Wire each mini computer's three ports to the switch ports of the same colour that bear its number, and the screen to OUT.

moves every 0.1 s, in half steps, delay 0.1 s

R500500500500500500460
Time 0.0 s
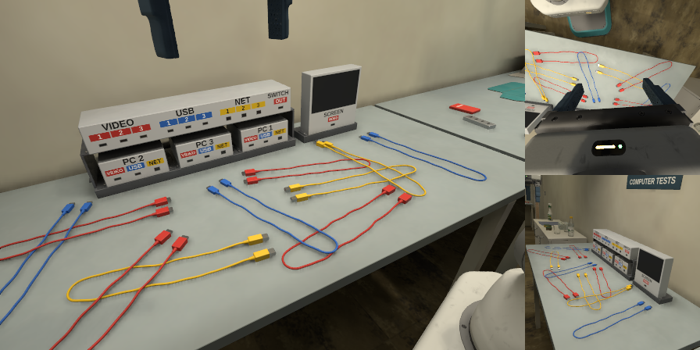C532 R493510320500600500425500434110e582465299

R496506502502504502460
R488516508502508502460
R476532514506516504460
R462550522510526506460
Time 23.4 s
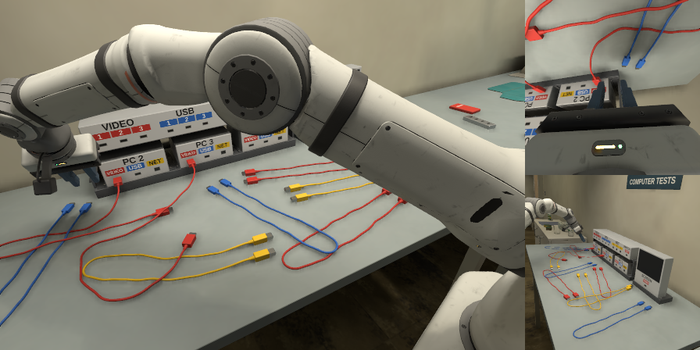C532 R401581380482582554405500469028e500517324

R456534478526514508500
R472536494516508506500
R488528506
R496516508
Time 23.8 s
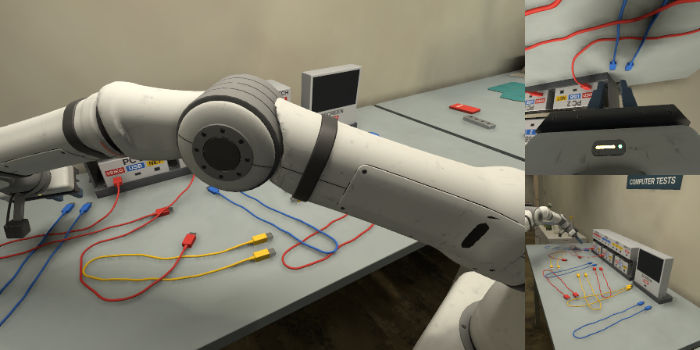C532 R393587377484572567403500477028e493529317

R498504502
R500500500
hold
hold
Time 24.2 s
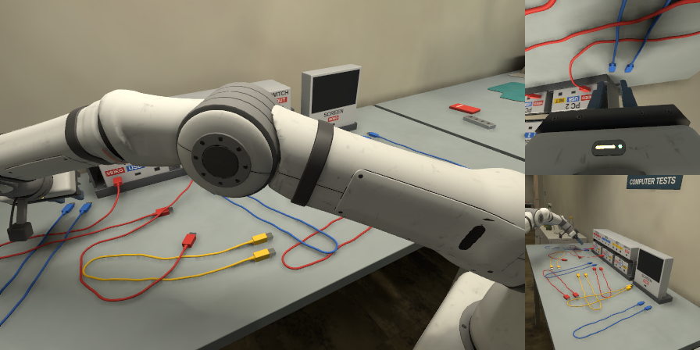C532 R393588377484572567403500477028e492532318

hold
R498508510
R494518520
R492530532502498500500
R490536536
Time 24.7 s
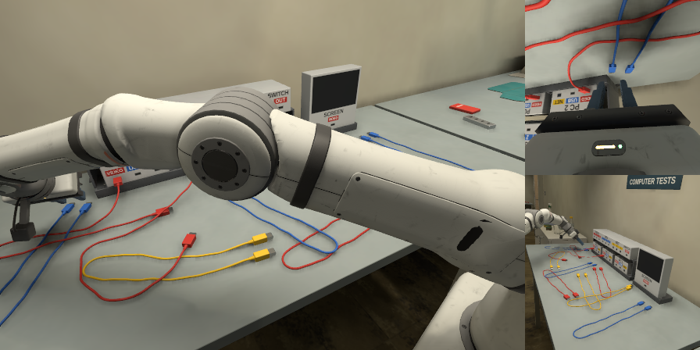C532 R392590379484572567403500477028e491534319

R492538530
R494538520
R498532508
R500526502
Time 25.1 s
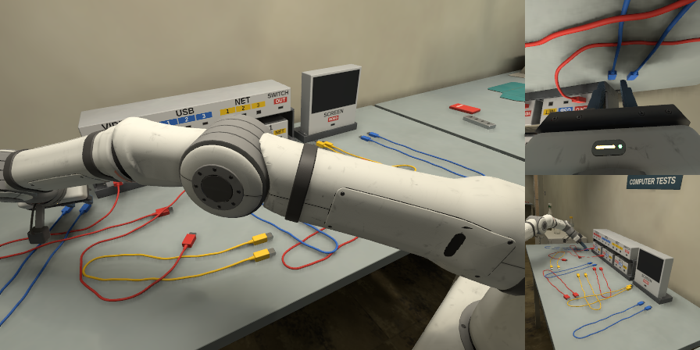C532 R391598385483572568403500476028e490542322

R500514500
hold
hold
hold
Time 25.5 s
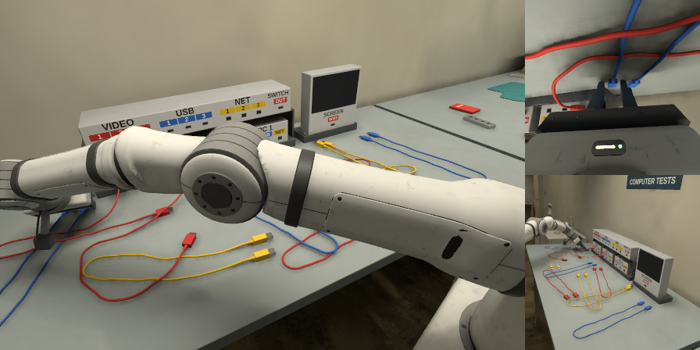C532 R391601385483572568403500476028e489544322

R500500500500500500472
hold
hold
hold
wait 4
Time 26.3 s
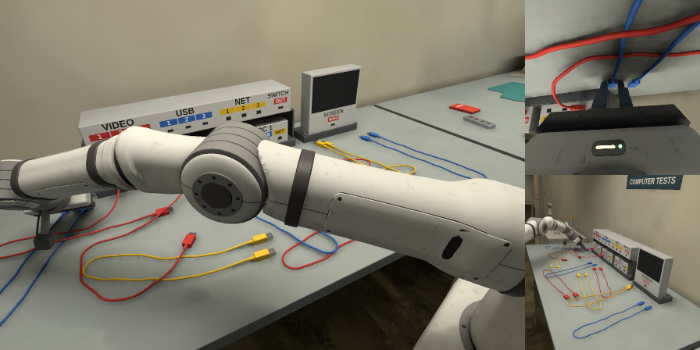C532 R391601385483572568403500476016e489544322

hold
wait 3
R502484496
R506468494
R522448492500498500500
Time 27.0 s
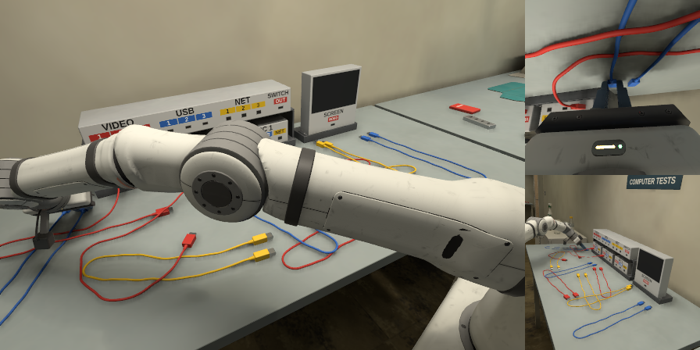C532 R391600385483572568403500476015e489544322

R542444492500494500500
R566448494502490500500
R586460492502488500500
R600470492502486500500
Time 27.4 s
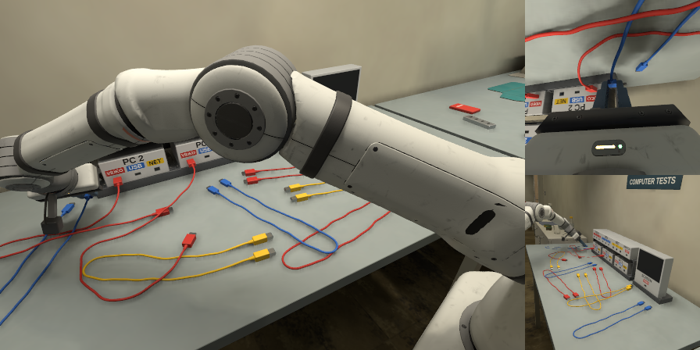C532 R400590384479571568404500471015e496523321

R606476493500484500500
R604484499500484500500
R594492508502486500500
R560512526502490498500
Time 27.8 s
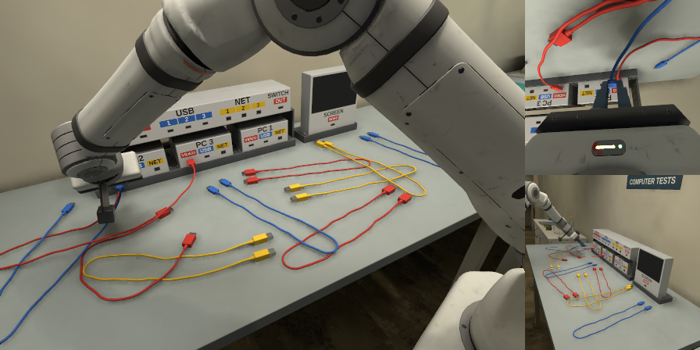C532 R421585382471570566408500460015e512499320

R522528544500494498500
R492536554
R480530552
R480516540
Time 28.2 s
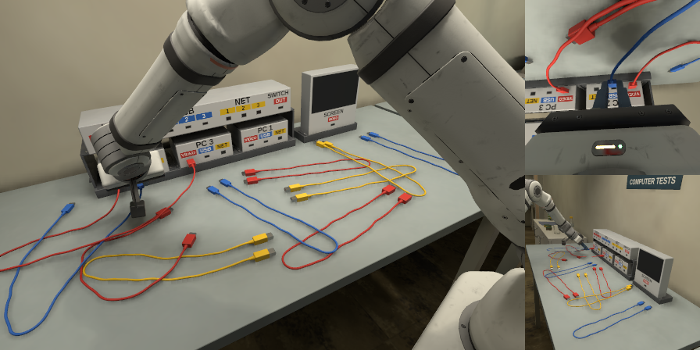C532 R425590391469570565410501457015e516497324

R484508532
R490500518
R496498510
hold
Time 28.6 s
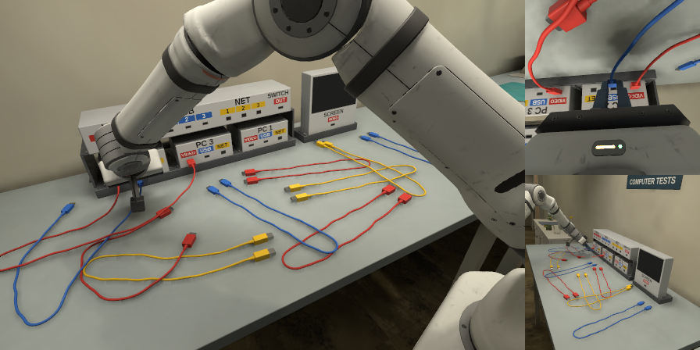C532 R422592396469570565410500457015e513501328

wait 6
R500500500
hold
hold
R496500508
R492500516
R488502522
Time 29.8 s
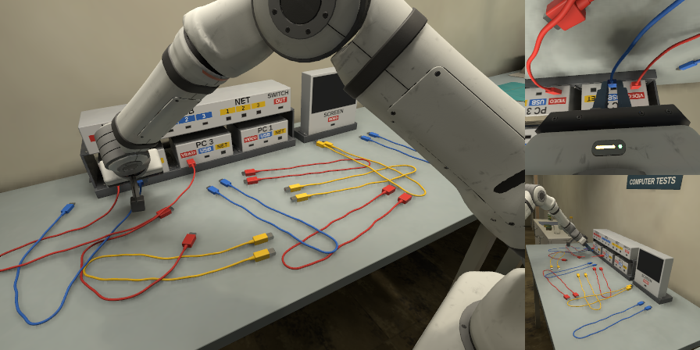C532 R422592397469569565410501457015e512502328

R490502520502500500500
R490500518502500502500
R492500518504500502500
R490500518504500502500
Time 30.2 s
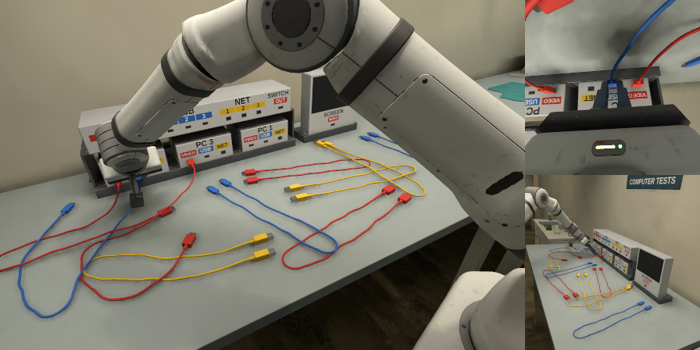C532 R420592401469569565410501457015e511505330

R490502522506500502500
R488504526506500504500
R486504528
R488504524504498504500
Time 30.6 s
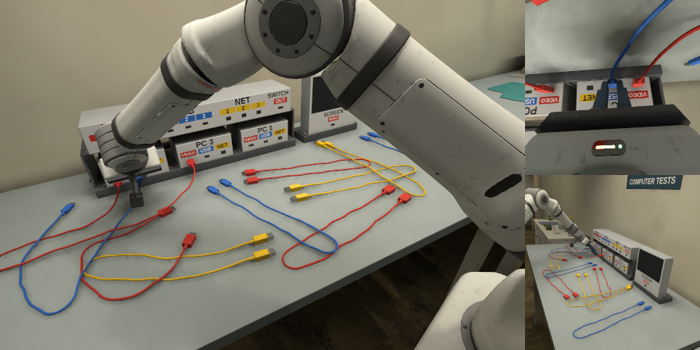C532 R419592403469567567410501457015e510506331

hold
R492502518502500502500
R494500510500500500500
R498500504498500500500
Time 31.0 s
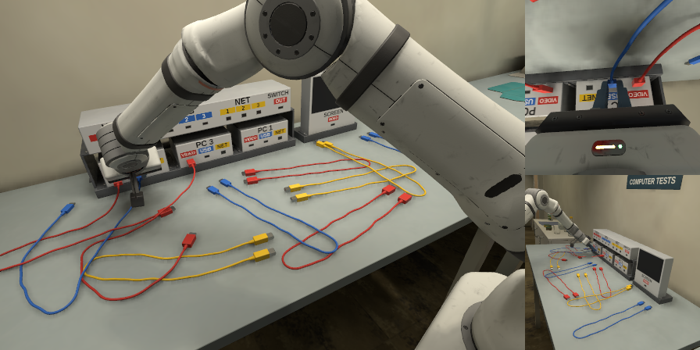C532 R419592403468568567410500457015e510506331

R500498498498500500500
R502498498498500500500
hold
hold
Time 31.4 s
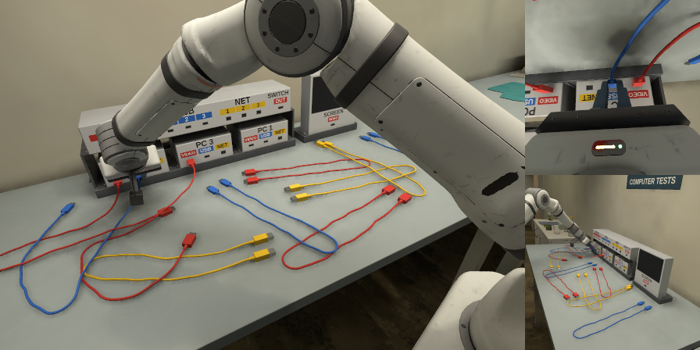C532 R419592403469569566410500457015e510506331

R502498498500500500510
hold
hold
hold
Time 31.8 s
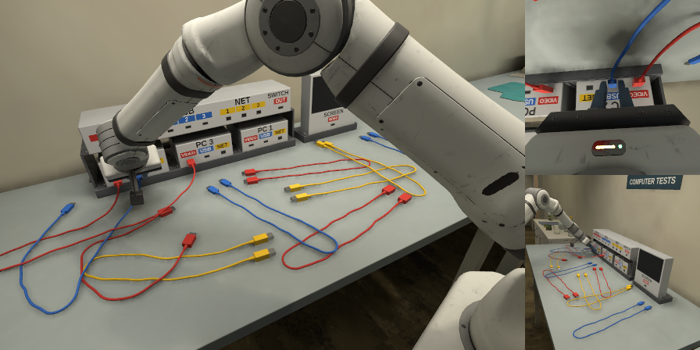C532 R419592403469569566410500457024e511505331

R500498498
R506490486
R514480472
R526468456498504500500
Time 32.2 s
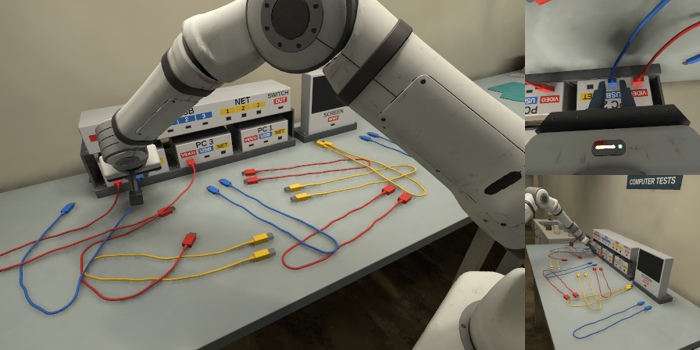C532 R420591401469569565410500457025e511505331

R534462444498510500500
R546464438496520498500
R554472436496528498497
R558482442494536498500
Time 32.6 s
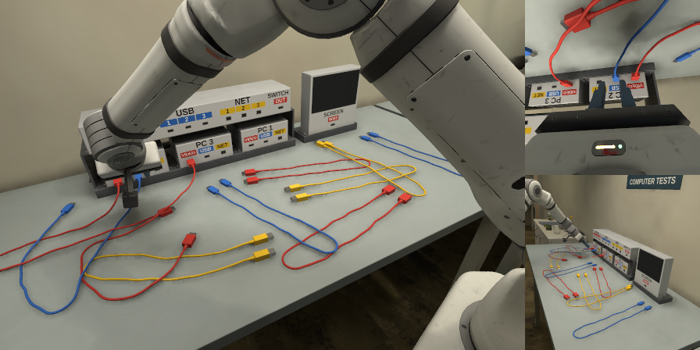C532 R427584390475570567406500465025e516496324

R556492450494540498500
R552496458494542498500
R552500460494540498500
R552500460494540498500
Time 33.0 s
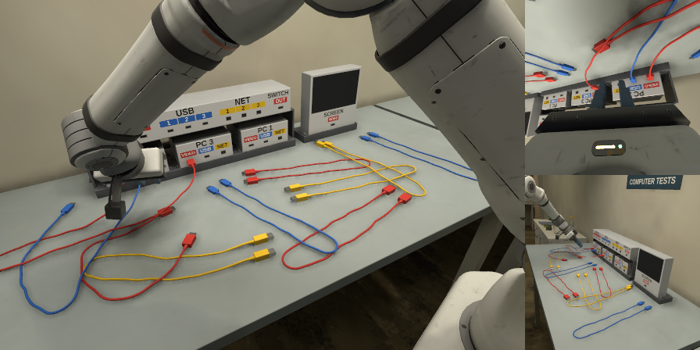C532 R438582380494573568400500491022e518492318

R552500460494540500500
R550500460494540500500
R552498460494540500500
R550498460494542500500
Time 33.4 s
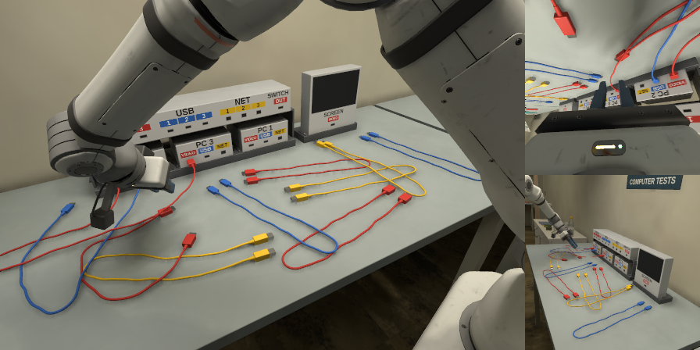C532 R448582372512575565402500519022e519491315

R550498462494542502500
R550500460494540502500
R552500460494540502500
R552498460494540502500
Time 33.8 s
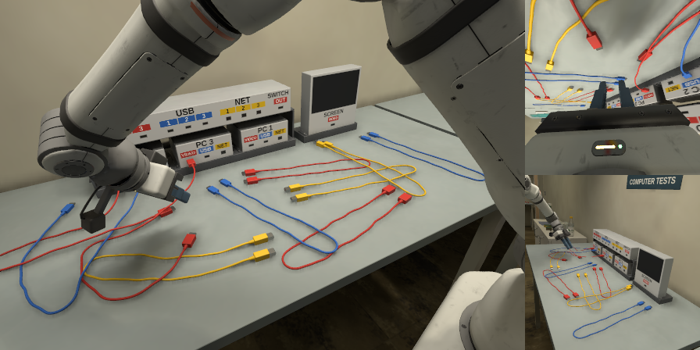C532 R458582363528578556411500546022e520490313

R550498460496540502500
R552498460496540502500
R550500460496540504500
R552500462494540504500
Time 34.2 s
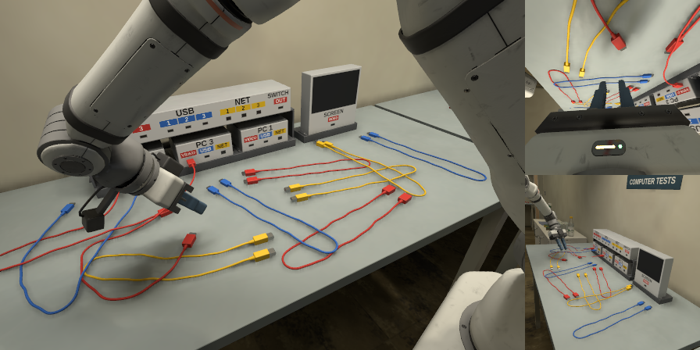C532 R468582355541580544427500569022e522488312

R552498462496540504500
R552500460496540504500
R550502460496540504500
R552512462496538504500
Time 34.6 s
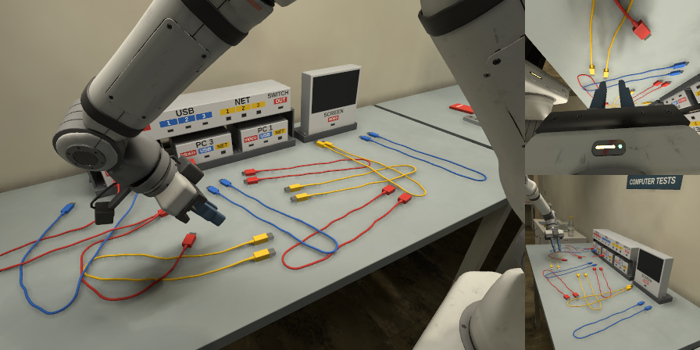C532 R479582347548583529449500586022e526484312

R548522466498536504500
R536532478498524504500
R520534490498512502500
R508524498
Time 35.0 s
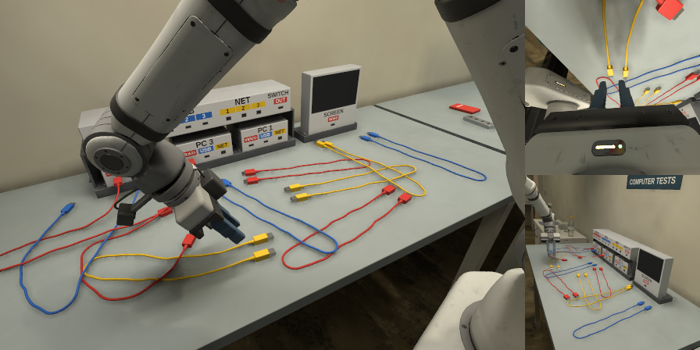C532 R487587341550585517468500595022e530482312

R504512500500502500500
hold
hold
hold
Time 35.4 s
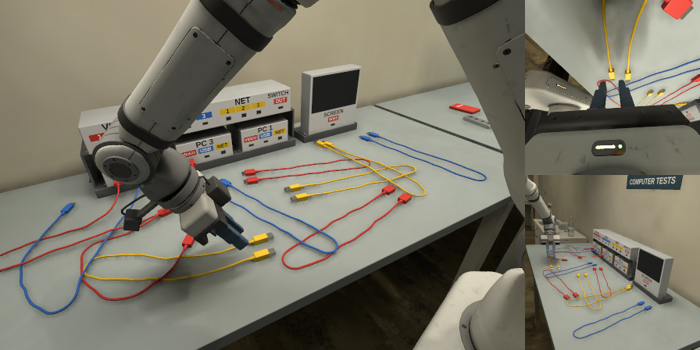C532 R488589341551585516469500595022e529483313

R508508502
R520518506500498500500
R532530510
R536536510500498500500
R530540508
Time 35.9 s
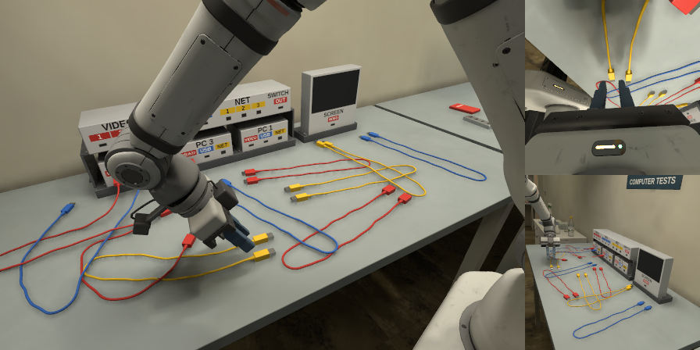C532 R491592342551585517468500595022e529482313

R520538506
R508534504
R504526502
R500516500
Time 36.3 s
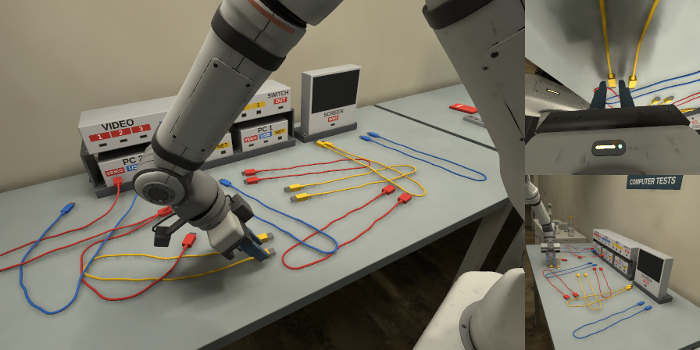C532 R496600343551584517468500595022e528484315

hold
hold
R500498498500500500478
hold
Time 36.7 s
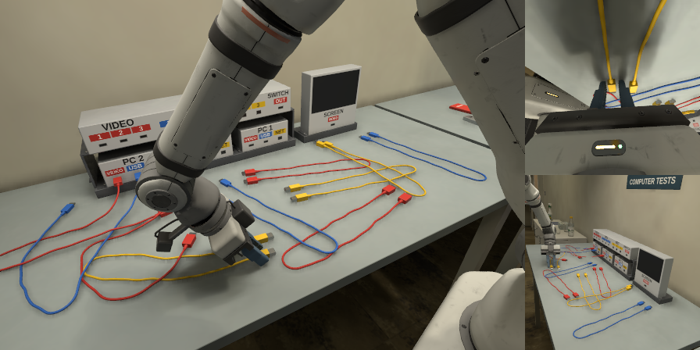C532 R496602343551585517468500595022e527485315

hold
hold
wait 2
R486496496498500504500
R472494492496500510500
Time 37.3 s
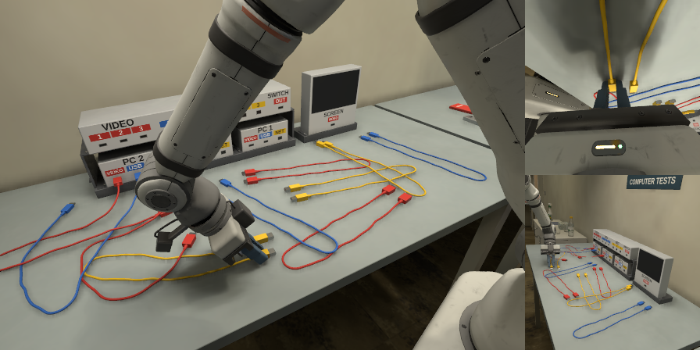C532 R496602343551585517468500595013e527485315

R460490486496500512500
R456484484496498514500
R456474484496500512500
R458464488496498510500
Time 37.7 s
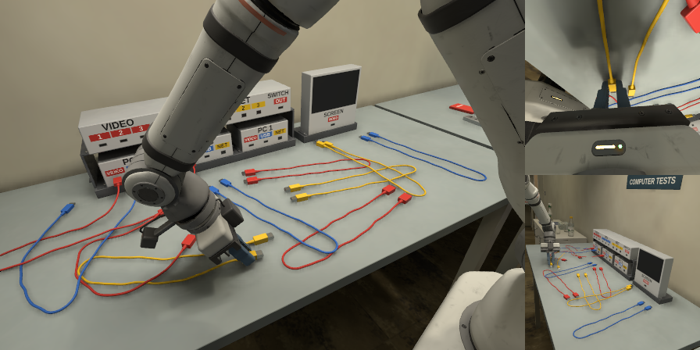C532 R489600341544588515468500595013e527484314

R458458504498490504500
R454456524500478500500
R454468544500470498500
R454480554502464498500
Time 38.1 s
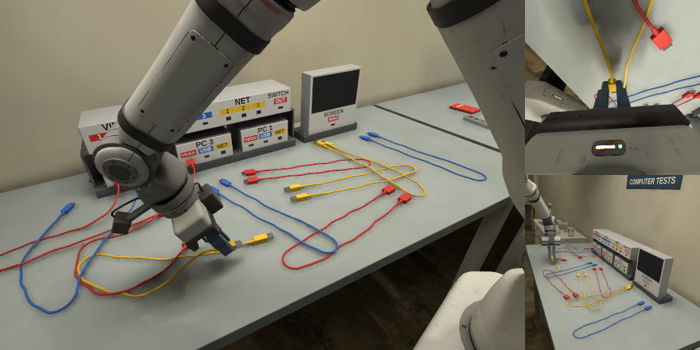C532 R480592342540590517461500592013e528483313

R454488560502460498500
R454490560502460498500
R456492560502460498500
R456492558504460498500
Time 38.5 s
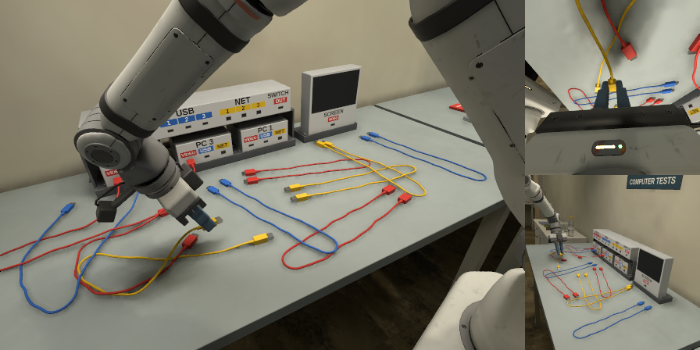C532 R471589353535590527438501579013e525486315

R456492556504460498500
R458492554504460498500
R462492550504460498500
R464492544504460500500
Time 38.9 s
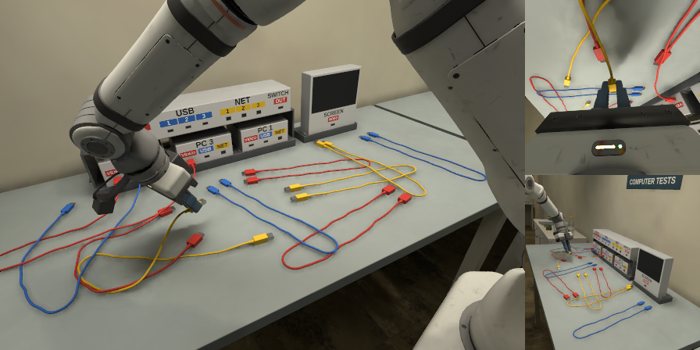C532 R462587365528588538419500559013e522489318

R464494540502460500500
R466494538502460500500
R468494534504460500500
R470494530504460500500
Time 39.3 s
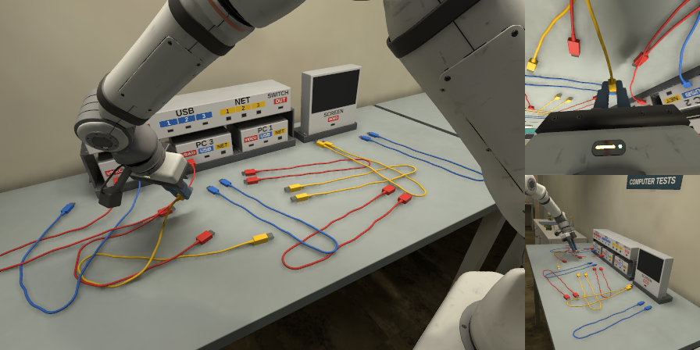C532 R455586373517588545406500534013e522490320

R472494526504460500500
R474494524504460500500
R476494520504460500500
R476496518502460500500
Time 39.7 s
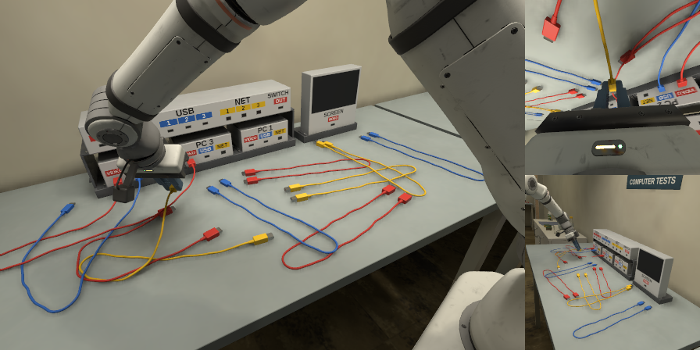C532 R449585379503586551400500506013e523489321

R476498518502460500500
R476500518502460502500
R474502522504460502500
R472508530504462502500
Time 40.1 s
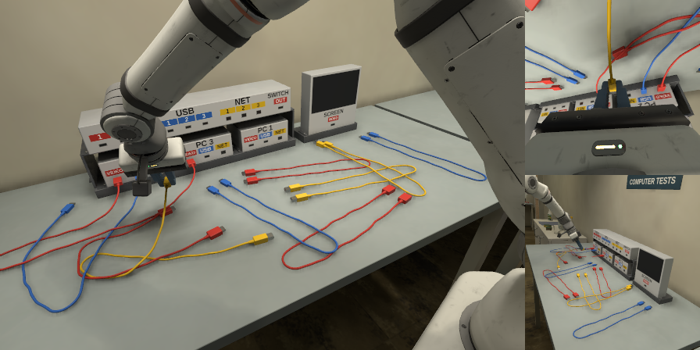C532 R444585383489585551402500478013e525488322

R470520542502470500500
R468530550502480500500
R468534554
R472530552500496502500
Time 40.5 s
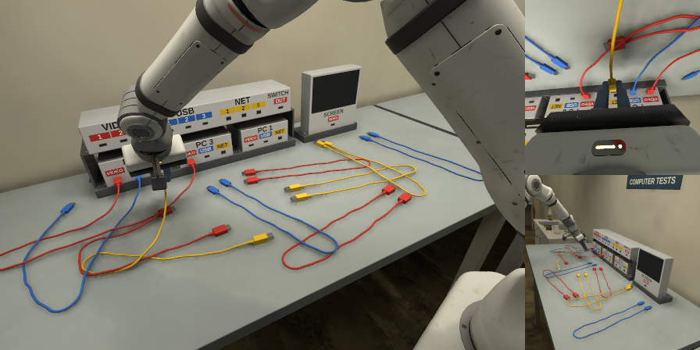C532 R439588391478584549409500458013e523491327

R478518544
R484508534
R490502520
R496500510
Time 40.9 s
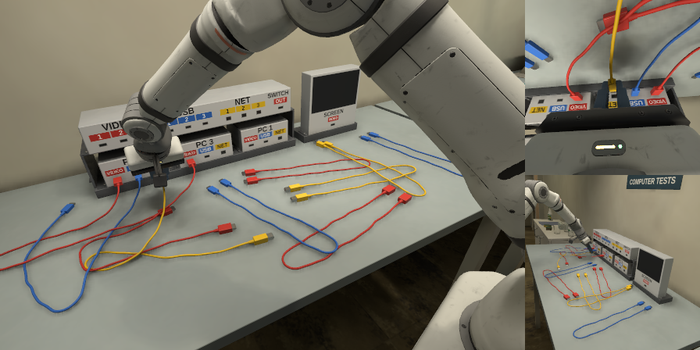C532 R434593400476584548410500456013e519498333

hold
hold
hold
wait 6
R496500510
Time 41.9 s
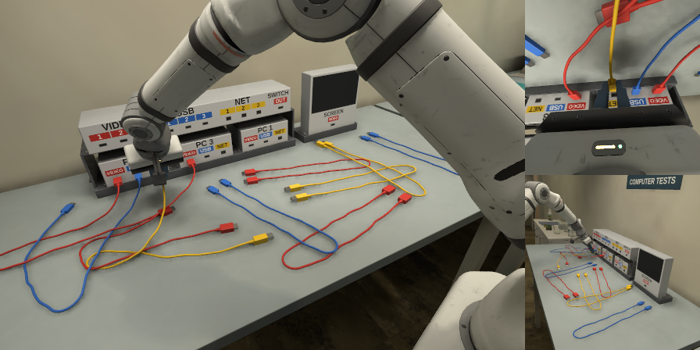C532 R433593401476584548410500456013e518498334

R490500520
R488502524
R488502522
R490500520502500500500
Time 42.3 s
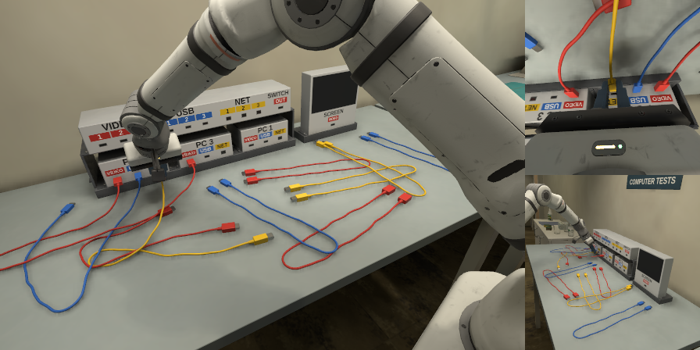C532 R431593405476584548410500457013e517501336

R490500520504500502500
R490504520504500502500
R490504522504500502500
R488504524506500502500
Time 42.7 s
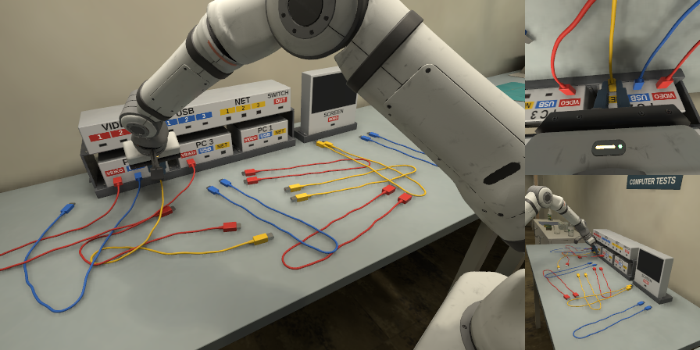C532 R430593408476583550410500457013e516503337

R488506526
R488506526506500504500
R490506524
R492504518504500502500
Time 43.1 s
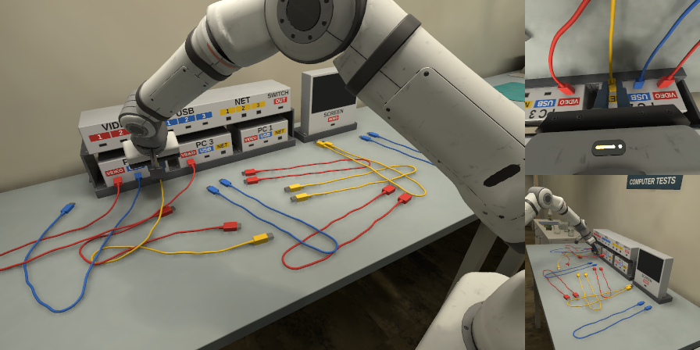C532 R430593409476583550410500457013e515504338

R496502512500500500500
R498502506498500500500
R502500500498500500500
hold
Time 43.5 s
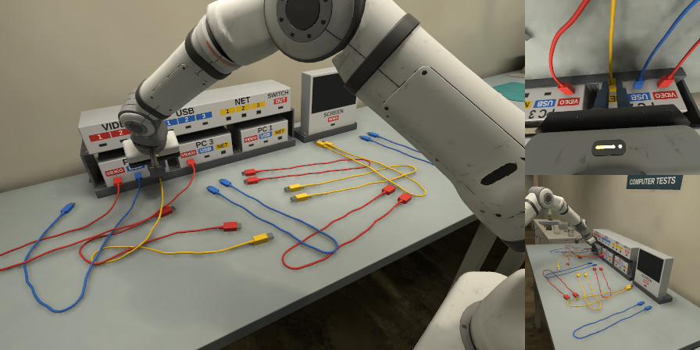C532 R429593409476584549410500457013e515504338

R502500498
hold
hold
R502500498500500498516
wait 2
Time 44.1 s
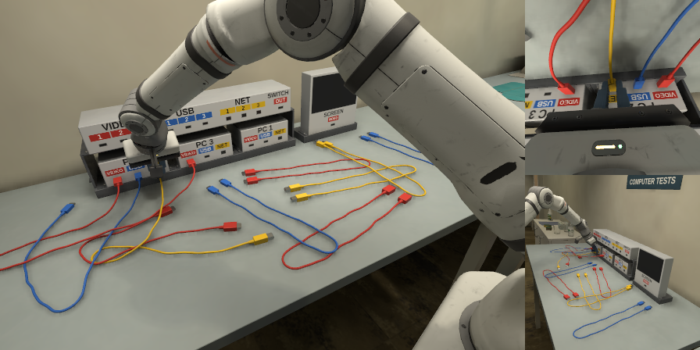C532 R430593409476584549410500457013e516503338

hold
hold
hold
R502492496
R508482486
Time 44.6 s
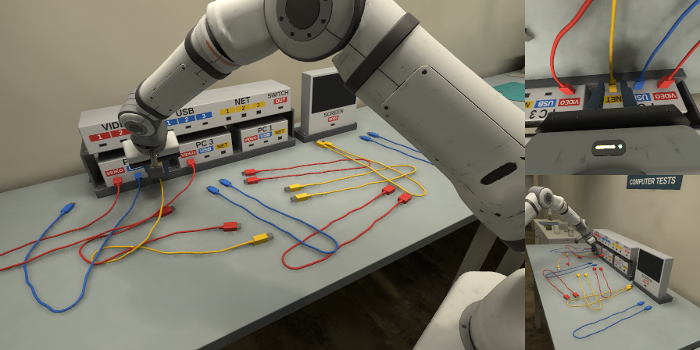C532 R430593408477584549410500457029e516504338

R516466470500496500500
R522452456498490500500
R522450454498480500500
R520460460498470498500
